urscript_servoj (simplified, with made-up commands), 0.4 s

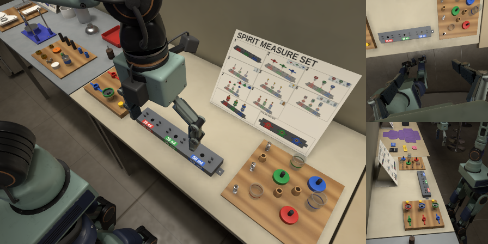R joints 46 -7 -2 116 0 71 -48, 252 -249 1198, 0 0 -100, 0 -100 0, 138. Torso joints 422. Base. Camera 49 -461 1587, 49 38 -78, 55 -83 -6
servoj([0.8087, -0.1203, -0.0315, 2.0186, -0.0042, 1.2432, -0.8387])
rq_move(0)
set_torso([0.422])
set_base([0.000, 0.000, 0.0000])

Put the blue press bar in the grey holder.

servoj([0.7866, -0.0968, -0.0129, 2.0135, -0.0016, 1.2252, -0.8424])
rq_move(74)
